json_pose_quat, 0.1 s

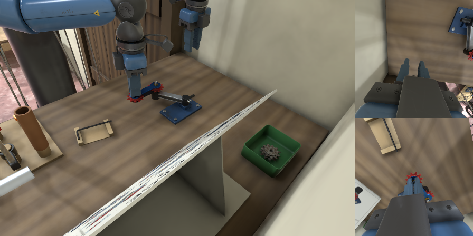R 369 96 899, 0 -1 -100, -93 38 0, 7. L 321 371 937, 0 0 -100, 0 -100 0, 26. Base. Camera 808 -184 1276, -51 53 -68, 68 73 6
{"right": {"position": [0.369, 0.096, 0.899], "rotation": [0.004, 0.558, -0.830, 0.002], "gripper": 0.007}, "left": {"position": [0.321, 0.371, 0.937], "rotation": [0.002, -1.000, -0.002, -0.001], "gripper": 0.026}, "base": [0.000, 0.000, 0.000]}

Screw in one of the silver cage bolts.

{"right": {"position": [0.368, 0.098, 0.900], "rotation": [0.001, 0.517, -0.856, -0.002], "gripper": 0.030}}
